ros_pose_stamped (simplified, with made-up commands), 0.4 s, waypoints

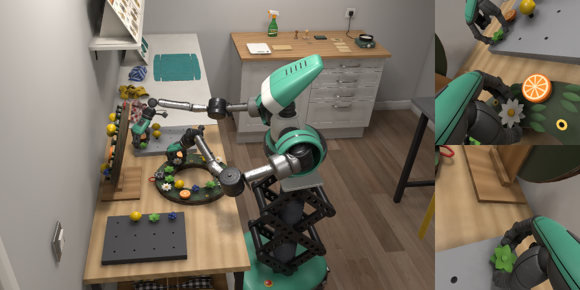R 702 -291 49, 0 0 -100, 70 71 1, 42, tips 15 17 125, 24 74 126, 6 75 126, -10 40 66, -21 39 59. L 533 -126 52, 1 0 -100, -82 57 -1, 42, tips 15 -16 124, 24 -74 126, 6 -73 125, -10 -42 56, -22 -42 51. Base. Camera 583 1560 1271, -12 -82 -56, -99 13 2
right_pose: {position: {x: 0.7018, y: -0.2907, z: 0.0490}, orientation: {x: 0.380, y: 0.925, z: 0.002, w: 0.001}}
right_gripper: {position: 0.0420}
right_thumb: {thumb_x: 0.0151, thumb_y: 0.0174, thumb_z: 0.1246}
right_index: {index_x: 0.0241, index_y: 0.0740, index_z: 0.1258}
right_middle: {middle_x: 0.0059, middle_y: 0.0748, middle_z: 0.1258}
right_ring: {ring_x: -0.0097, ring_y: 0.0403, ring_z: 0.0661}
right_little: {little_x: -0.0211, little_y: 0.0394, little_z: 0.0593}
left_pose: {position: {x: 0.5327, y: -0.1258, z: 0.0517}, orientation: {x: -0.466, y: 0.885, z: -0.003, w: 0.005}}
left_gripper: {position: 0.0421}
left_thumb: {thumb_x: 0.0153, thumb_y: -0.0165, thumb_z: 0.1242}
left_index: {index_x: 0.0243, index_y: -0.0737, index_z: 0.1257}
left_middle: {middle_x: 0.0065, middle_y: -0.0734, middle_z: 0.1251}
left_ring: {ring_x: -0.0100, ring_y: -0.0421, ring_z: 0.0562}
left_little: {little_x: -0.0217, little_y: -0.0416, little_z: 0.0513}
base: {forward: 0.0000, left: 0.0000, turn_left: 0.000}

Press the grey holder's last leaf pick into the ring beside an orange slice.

right_pose: {position: {x: 0.7029, y: -0.2908, z: 0.0595}, orientation: {x: 0.380, y: 0.925, z: 0.001, w: 0.001}}
right_gripper: {position: 0.0268}
right_thumb: {thumb_x: 0.0161, thumb_y: 0.0279, thumb_z: 0.1230}
right_index: {index_x: 0.0232, index_y: 0.0705, index_z: 0.1248}
right_middle: {middle_x: 0.0059, middle_y: 0.0714, middle_z: 0.1241}
right_ring: {ring_x: -0.0097, ring_y: 0.0403, ring_z: 0.0631}
right_little: {little_x: -0.0211, little_y: 0.0394, little_z: 0.0563}
left_pose: {position: {x: 0.5325, y: -0.1251, z: 0.0666}, orientation: {x: -0.466, y: 0.885, z: -0.001, w: 0.004}}
left_gripper: {position: 0.0485}
left_thumb: {thumb_x: 0.0153, thumb_y: -0.0128, thumb_z: 0.1242}
left_index: {index_x: 0.0244, index_y: -0.0775, index_z: 0.1257}
left_middle: {middle_x: 0.0065, middle_y: -0.0771, middle_z: 0.1252}
left_ring: {ring_x: -0.0104, ring_y: -0.0417, ring_z: 0.0567}
left_little: {little_x: -0.0212, little_y: -0.0412, little_z: 0.0516}
